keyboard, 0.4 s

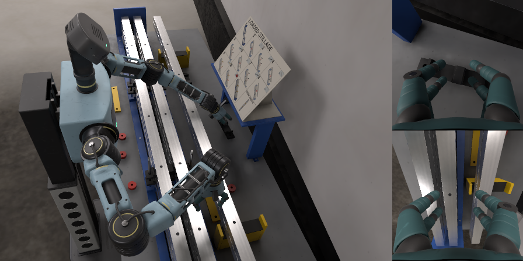R 117 961 553, 1 100 0, 96 -1 26, 62, tips 19 -39 131, 19 39 131, -19 39 131, -19 -38 131. L 252 1210 1211, 51 79 34, 56 0 -83, 42, tips 19 29 131, 19 -29 131, -19 -29 131, -19 29 131. Base. Camera 1265, 6 74 67, 100 -8 0

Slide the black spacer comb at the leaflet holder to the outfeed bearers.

R> x1 L> d7 f14 w3 i2 l3
